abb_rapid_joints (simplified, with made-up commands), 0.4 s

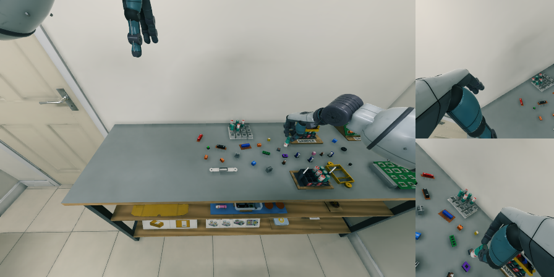R joints 72 72 -57 107 61 -55 21, 709 -413 147, 3 -6 -100, 96 26 1, 3, tips 21 42 153, 25 74 154, 9 56 79. L joints 111 42 -50 113 69 -111 57, 656 159 552, 0 0 -100, -100 0 0, 119, tips 21 14 152, 30 -130 154, 6 -130 154. Torso joints 495. Base. Camera 188 -2 645, 72 -1 -70, -2 -100 0
T_ROB_R: MoveAbsJ [72.1,71.6,-57.3,107.3,61.3,-54.6,21.1], v10, fine, tool0;
T_ROB_R: g_MoveTo 3.0;
T_ROB_R: Set_thumb [21.1,41.5,152.6];
T_ROB_R: Set_index [24.7,74.1,154.3];
T_ROB_R: Set_middle [8.6,55.7,78.6];
T_ROB_L: MoveAbsJ [110.8,42.2,-50.0,113.0,69.1,-111.3,57.3], v10, fine, tool0;
T_ROB_L: g_MoveTo 119.0;
T_ROB_L: Set_thumb [21.5,13.6,151.9];
T_ROB_L: Set_index [29.9,-129.6,153.6];
T_ROB_L: Set_middle [5.8,-130.1,154.5];
Set_torso [495.1];
Set_base [0.0,0.0,0.0];

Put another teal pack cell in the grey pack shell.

T_ROB_R: MoveAbsJ [65.8,85.3,-56.2,117.9,57.5,-51.6,35.9], v300, fine, tool0;
T_ROB_R: g_MoveTo 0.0;
T_ROB_R: Set_thumb [23.4,55.3,147.9];
T_ROB_R: Set_index [26.6,60.1,149.6];
T_ROB_R: Set_middle [8.6,55.7,78.5];
T_ROB_L: MoveAbsJ [110.8,42.2,-50.0,113.1,69.1,-111.4,57.2], v10, fine, tool0;
